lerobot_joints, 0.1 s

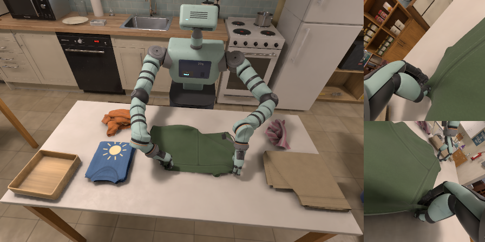R joints 78 25 -34 37 113 -93 -41, 656 -105 835, 0 1 -100, 11 99 0, 11, tips 13 28 105, 18 51 106, 3 52 105. L joints 64 50 -49 85 66 -78 69, 651 221 833, 0 0 -100, -100 0 0, 0, tips 13 -38 100, 19 -48 104, 4 -47 103. Torso joints 188. Base. Camera 1145 -8 1610, -72 -4 -70, -8 100 2
{"right_j1.pos": 77.5, "right_j2.pos": 25.0, "right_j3.pos": -33.7, "right_j4.pos": 37.5, "right_j5.pos": 112.6, "right_j6.pos": -93.3, "right_j7.pos": -40.7, "right_grip.pos": 14, "right_thumb_x.pos": 12.8, "right_thumb_y.pos": 27.5, "right_thumb_z.pos": 105.1, "right_index_x.pos": 18.1, "right_index_y.pos": 50.8, "right_index_z.pos": 106.5, "right_middle_x.pos": 3.5, "right_middle_y.pos": 51.5, "right_middle_z.pos": 105.4, "left_j1.pos": 64.4, "left_j2.pos": 50.2, "left_j3.pos": -49.0, "left_j4.pos": 85.3, "left_j5.pos": 65.7, "left_j6.pos": -77.8, "left_j7.pos": 69.5, "left_grip.pos": 0, "left_thumb_x.pos": 13.4, "left_thumb_y.pos": -38.4, "left_thumb_z.pos": 100.2, "left_index_x.pos": 18.6, "left_index_y.pos": -47.5, "left_index_z.pos": 103.9, "left_middle_x.pos": 3.7, "left_middle_y.pos": -47.4, "left_middle_z.pos": 102.8, "t1.pos": 187.6, "forward.pos": 0.0, "left.pos": 0.0, "turn_left.pos": 0.0}

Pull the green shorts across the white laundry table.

{"right_j1.pos": 77.6, "right_j2.pos": 24.7, "right_j3.pos": -33.8, "right_j4.pos": 36.9, "right_j5.pos": 112.3, "right_j6.pos": -93.1, "right_j7.pos": -40.9, "right_grip.pos": 0, "right_thumb_x.pos": 12.8, "right_thumb_y.pos": 34.1, "right_thumb_z.pos": 104.1, "right_index_x.pos": 18.0, "right_index_y.pos": 43.7, "right_index_z.pos": 105.3, "right_middle_x.pos": 3.5, "right_middle_y.pos": 46.5, "right_middle_z.pos": 105.4, "left_j1.pos": 64.3, "left_j2.pos": 50.4, "left_j3.pos": -49.0, "left_j4.pos": 85.9, "left_j5.pos": 65.8, "left_j6.pos": -78.1, "left_j7.pos": 69.9, "left_grip.pos": 0, "left_thumb_x.pos": 16.5, "left_thumb_y.pos": -58.7, "left_thumb_z.pos": 89.1, "left_index_x.pos": 16.7, "left_index_y.pos": -28.0, "left_index_z.pos": 94.9, "left_middle_x.pos": 4.4, "left_middle_y.pos": -41.1, "left_middle_z.pos": 100.6, "t1.pos": 187.4, "forward.pos": 0.0, "left.pos": 0.0, "turn_left.pos": 0.0}
